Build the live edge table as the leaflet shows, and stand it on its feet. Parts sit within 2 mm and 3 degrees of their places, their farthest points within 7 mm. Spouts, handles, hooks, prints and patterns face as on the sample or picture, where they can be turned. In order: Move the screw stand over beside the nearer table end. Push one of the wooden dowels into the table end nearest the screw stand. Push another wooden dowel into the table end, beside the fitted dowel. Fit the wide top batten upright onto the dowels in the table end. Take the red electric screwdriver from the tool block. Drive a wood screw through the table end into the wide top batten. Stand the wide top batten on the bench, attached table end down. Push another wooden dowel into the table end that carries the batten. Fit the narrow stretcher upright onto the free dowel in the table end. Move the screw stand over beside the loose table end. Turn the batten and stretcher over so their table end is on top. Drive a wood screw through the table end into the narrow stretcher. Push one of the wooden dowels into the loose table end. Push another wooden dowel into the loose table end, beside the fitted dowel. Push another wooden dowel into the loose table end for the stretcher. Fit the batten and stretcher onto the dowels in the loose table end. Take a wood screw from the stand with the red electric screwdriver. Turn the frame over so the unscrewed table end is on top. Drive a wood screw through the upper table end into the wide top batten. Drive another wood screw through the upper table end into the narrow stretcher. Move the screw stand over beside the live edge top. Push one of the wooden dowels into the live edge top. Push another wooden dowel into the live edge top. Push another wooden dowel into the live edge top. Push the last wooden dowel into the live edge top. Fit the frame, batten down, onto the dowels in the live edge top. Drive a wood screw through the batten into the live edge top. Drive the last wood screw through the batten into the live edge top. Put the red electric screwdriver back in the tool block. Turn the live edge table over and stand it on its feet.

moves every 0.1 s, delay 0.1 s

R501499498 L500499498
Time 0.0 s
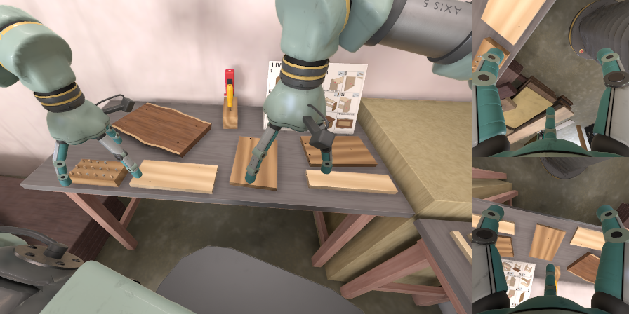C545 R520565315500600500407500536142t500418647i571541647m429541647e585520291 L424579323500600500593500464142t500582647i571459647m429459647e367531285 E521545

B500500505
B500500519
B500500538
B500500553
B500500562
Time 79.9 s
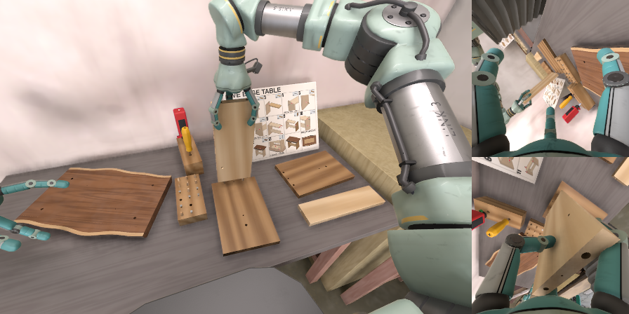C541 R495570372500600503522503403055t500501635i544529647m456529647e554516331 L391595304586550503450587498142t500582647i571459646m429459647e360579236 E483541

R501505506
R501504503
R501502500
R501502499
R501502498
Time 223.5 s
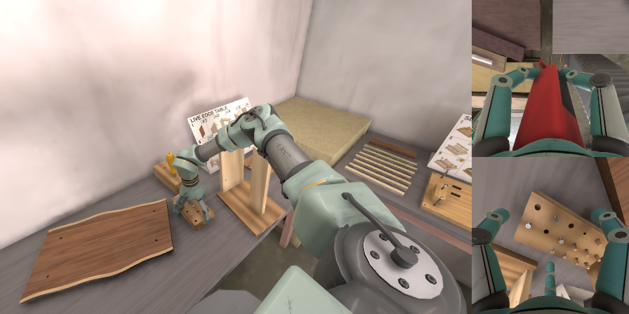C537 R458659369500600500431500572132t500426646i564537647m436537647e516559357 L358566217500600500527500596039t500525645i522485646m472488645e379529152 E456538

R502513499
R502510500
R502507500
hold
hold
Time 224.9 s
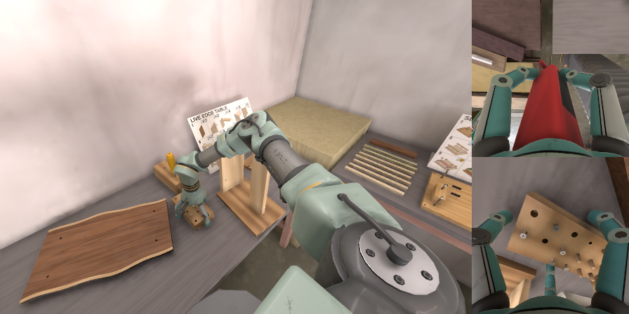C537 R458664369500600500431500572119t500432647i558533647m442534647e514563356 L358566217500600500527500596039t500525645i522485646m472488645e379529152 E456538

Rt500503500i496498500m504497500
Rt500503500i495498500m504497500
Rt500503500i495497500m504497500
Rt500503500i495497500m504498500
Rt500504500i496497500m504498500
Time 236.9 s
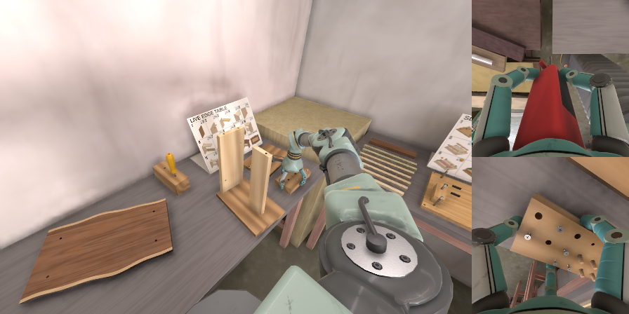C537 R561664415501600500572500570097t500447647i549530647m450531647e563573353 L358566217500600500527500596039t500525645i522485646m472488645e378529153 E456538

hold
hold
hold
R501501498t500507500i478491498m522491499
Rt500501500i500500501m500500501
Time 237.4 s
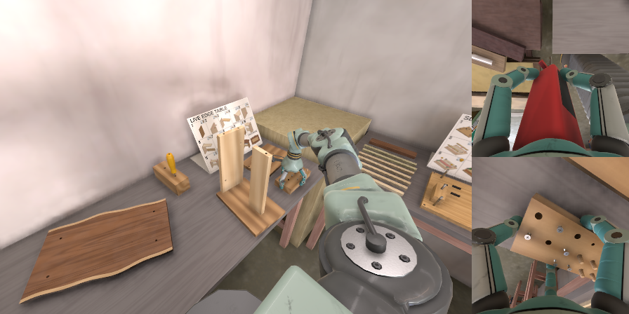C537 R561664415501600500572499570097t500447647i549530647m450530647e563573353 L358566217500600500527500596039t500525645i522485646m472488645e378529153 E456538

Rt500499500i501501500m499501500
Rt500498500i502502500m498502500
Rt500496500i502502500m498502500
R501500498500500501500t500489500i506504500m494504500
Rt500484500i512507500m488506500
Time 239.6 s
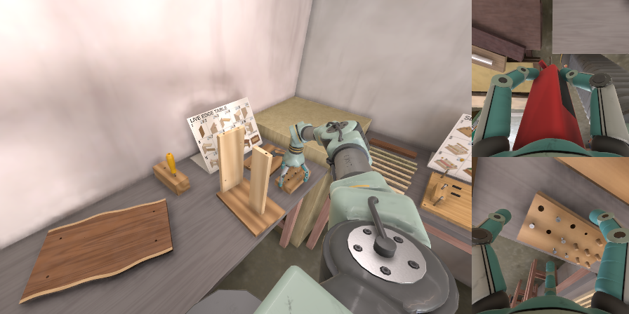C538 R561649415500600500572500570128t500428647i562536647m438536646e570563351 L358566217500600500527500596039t500525645i522485646m472488645e378529152 E456538

R500437498
R501442498
R500456499
R500470499
R500484499
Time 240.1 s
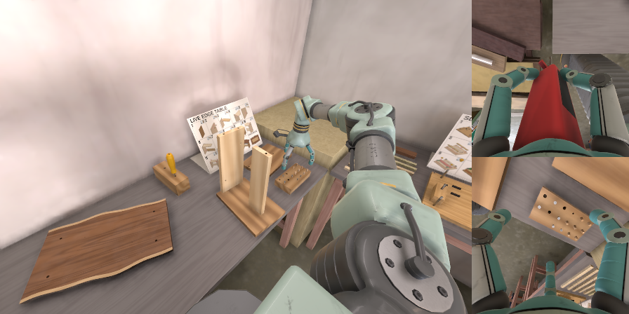C537 R561629415500600500572500570128t500428647i562536647m438536646e577553348 L358566217500600500527500596039t500525645i522485646m472488645e378529152 E456538

hold
hold
hold
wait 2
B500495500
B500488500
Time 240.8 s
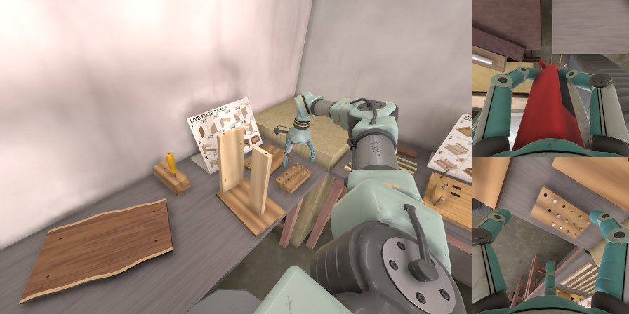C537 R561627415500600500572500570128t500428647i562536647m438536646e577552349 L358566217500600500527500596039t500525645i522485646m472488645e378529153 E456538

B500482501
B500476501
B500470500
B500464500
B501459501
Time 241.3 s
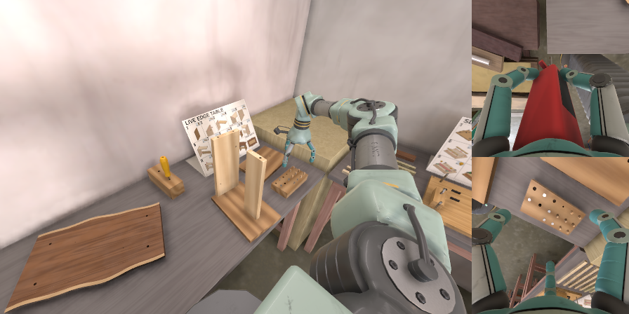C537 R561627415501600500572500570128t500428647i562536647m438536646e579552350 L358566217500600500527500596039t500525645i522485646m472488645e380529154 E456538

B501454501
B500450501
B500446501
B500442501
B500439500
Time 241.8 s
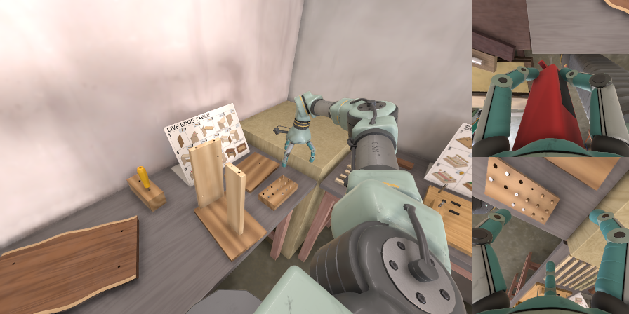C537 R561627415501600500572500570128t500428647i562536647m438536646e578552349 L358566217500600500527500596039t500525645i522485646m472488645e378529153 E456538

B500437500
B501435501
B501434502
B500433501
B500433501
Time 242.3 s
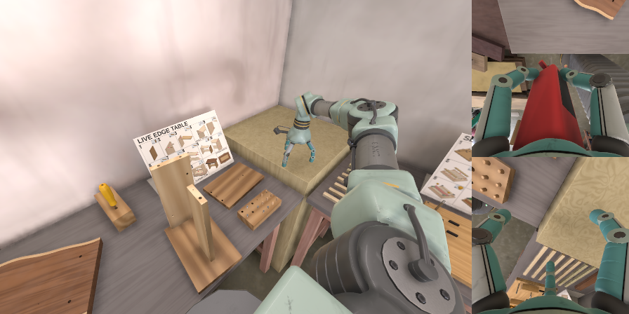C537 R561627415500600500572500570128t500428647i562536647m438536646e579552351 L358566217500600500527500596039t500525645i522485646m472488645e380529155 E456538

B500433501
B500435501
B500436501
B501439501
B501441501
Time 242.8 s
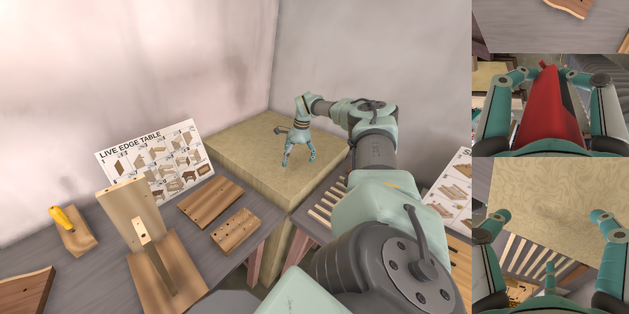C538 R561628415500600499572500570128t500428647i562536647m438536646e576552348 L358566217499600500527500596039t500525645i522485646m472488645e377529152 E456538

B500445500
B500448501
B500453501
B500458501
B500463500
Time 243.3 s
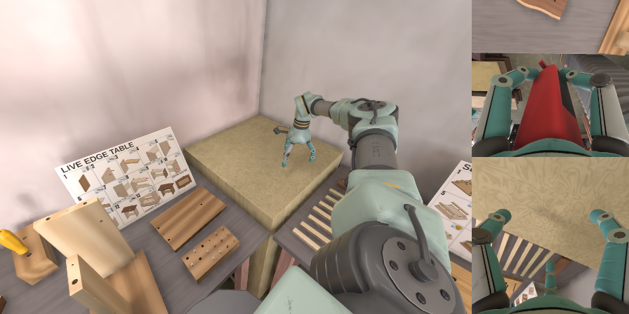C538 R561628415500600499572500570128t500428647i562536647m438536646e576552347 L357566216499600500527500596039t500525645i522485646m472488645e377529151 E456538

B501468500
B500474500
B500480501
B500486501
B500492500
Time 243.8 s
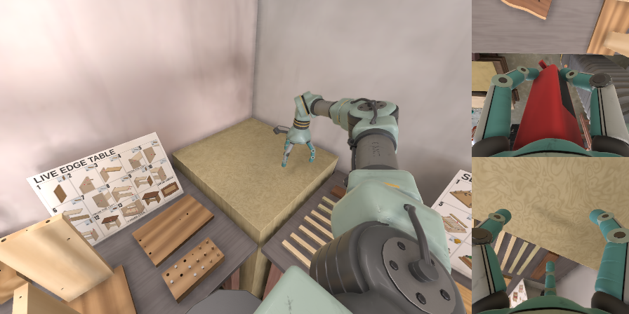C538 R560628414500600499572500570128t500428647i562536647m438536646e576552347 L357566216499600500527500596039t500525645i522485646m472488645e377529151 E456538

hold
hold
hold
hold
hold
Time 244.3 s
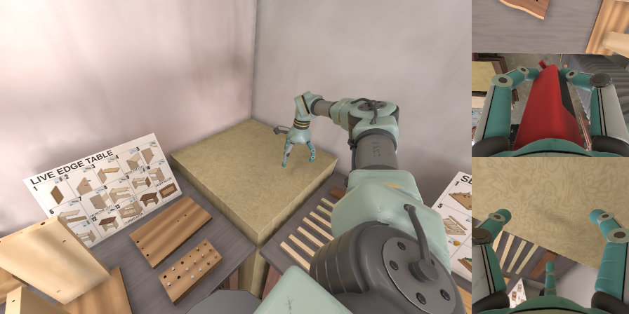C537 R561627415500600500572500570128t500428647i562536647m438536646e577552349 L358566217500600500527500596039t500525645i522485646m472488645e378529153 E456538

hold
hold
hold
hold
hold
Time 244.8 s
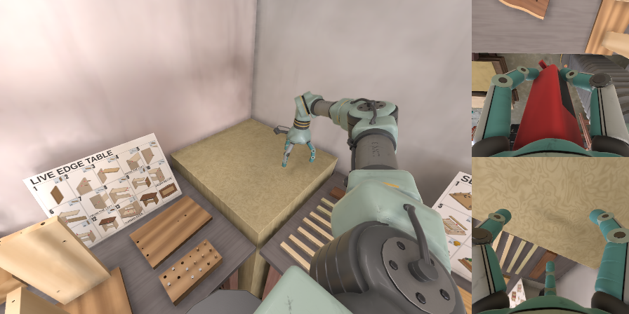C538 R561627415500600499572500570128t500428647i562536647m438536646e577552348 L358566217500600500527500596039t500525645i522485646m472488645e378529152 E456538

E507502
E528509
E560519
E594531
E618539
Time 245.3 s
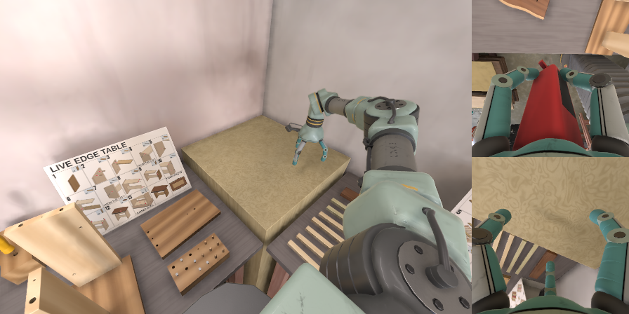C541 R597626399500600499584500554128t500428647i562536647m438536646e599551331 L358564245500600500546500589039t500525645i522485646m472488645e365527178 E467541

E627542
E618539
E594531
E559519
hold
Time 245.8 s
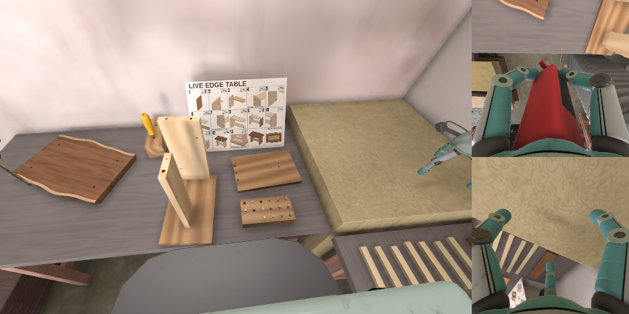C552 R674622321500600499600500500128t500428647i562536647m438536646e639547262 L390561320500600500587500550039t500525645i522485646m472488645e360523260 E500552

hold
hold
hold
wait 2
L505498495500501500500
L513498491500503500500
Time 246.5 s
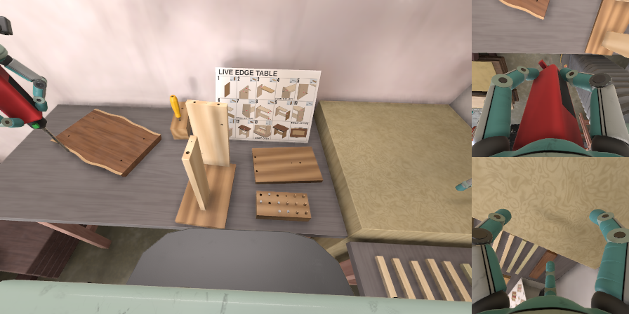C553 R677622314500600499600500496128t500428647i562536647m438536646e640547256 L394560324500600500589500546039t500525645i522485646m472488645e361523266 E502553

L525498485500506500500
L535498480500509500500
L546498474500512500500
L554497470500514499500
L559498469500515499500t499468481i460521470m545526465
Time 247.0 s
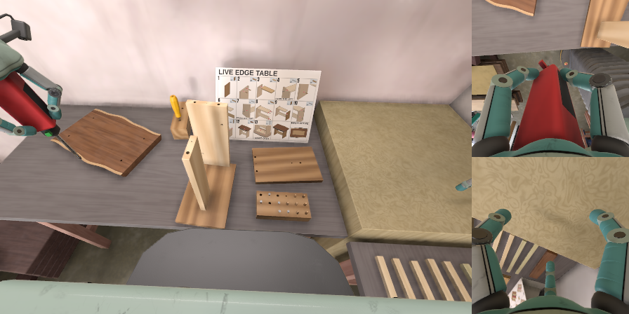C553 R677622314500600499600500496128t500428647i562536647m438536646e640547256 L409560317499600501594500535039t500525645i522485646m472488645e363522268 E502553

L562498471500515499500
L563498475499515499500
L565498479499516499500e532477539
L566498483499516499500e540475543
L567498487499517499500e546477546
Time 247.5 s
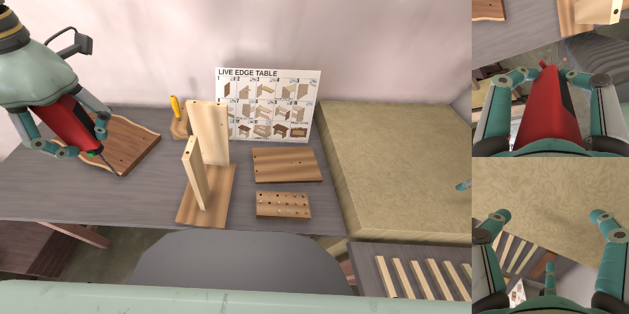C553 R677622314500600499600500496128t500428647i562536647m438536646e640547257 L438560305499600500599501510039t500525645i522484646m471488645e375512284 E502553

L567498491499517498500e553481547
L568498495500517498500e558483545
L567499500500516498500e562486542
L566501503500516498500e564489537
L562508506500515499500
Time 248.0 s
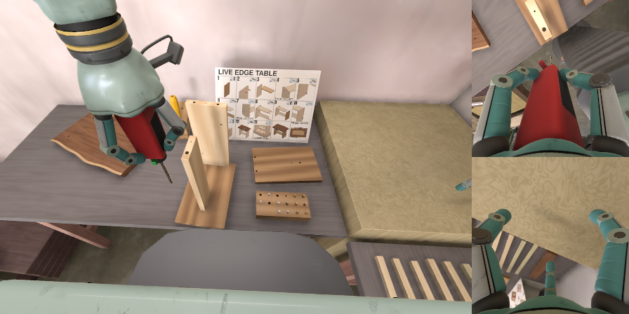C553 R677622314500600499600500496128t500428647i562536647m438536646e639547256 L472561303500600500598500481039t500525645i522484646m471488645e401504304 E502553

L557517508500514499500
L549529511500512499500
L542539512500510498500
L536549513500509499500
L533554513500508499500
